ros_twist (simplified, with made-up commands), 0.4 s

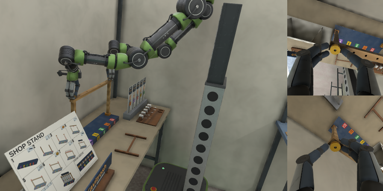R 603 89 332, -3 2 -100, -73 69 4, 31, tips 0 -25 145, 12 22 146, -12 24 147. L 585 514 336, -1 4 -100, 21 -98 -4, 30, tips 0 24 145, 12 -23 146, -12 -22 146. Base. Camera -125 1424 794, 30 -88 -36, -93 -36 10

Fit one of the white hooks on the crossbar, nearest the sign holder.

right_twist: {linear: {x: 0.000, y: -0.001, z: 0.022}, angular: {x: 0.00, y: 0.00, z: 0.00}}
right_gripper: {position: 0.036}
right_thumb: {thumb_x: 0.000, thumb_y: 0.000, thumb_z: 0.000}
right_index: {index_x: 0.000, index_y: 0.000, index_z: 0.000}
right_middle: {middle_x: 0.000, middle_y: 0.000, middle_z: 0.000}
left_twist: {linear: {x: 0.000, y: 0.000, z: 0.021}, angular: {x: 0.00, y: 0.00, z: 0.02}}
left_gripper: {position: 0.037}
left_thumb: {thumb_x: 0.000, thumb_y: 0.000, thumb_z: 0.000}
left_index: {index_x: 0.000, index_y: 0.000, index_z: 0.000}
left_middle: {middle_x: 0.000, middle_y: 0.000, middle_z: 0.000}
cmd_vel: {linear: {x: 0.000, y: 0.000}, angular: {z: 0.000}}
